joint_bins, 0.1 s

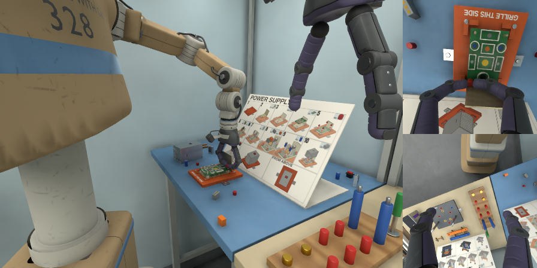R joints 124 7 -116 93 -67 33 85, 393 -114 309, 0 0 -100, 0 100 0, 126, tips 0 -74 146, 0 74 147. L joints 77 43 -112 91 -60 -10 77, 363 338 29, 0 0 -100, -51 86 0, 8, tips 0 13 129, 0 -11 130. Torso joints 637. Base. Camera 238 -349 350, 5 96 -27, 100 -6 -3

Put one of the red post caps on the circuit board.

128 128 128 128 128 128 128 255 128 128 128 128 128 128 128 128 128 128 128 128 128 27 128 130 128 128 126 128 128 128 128 128
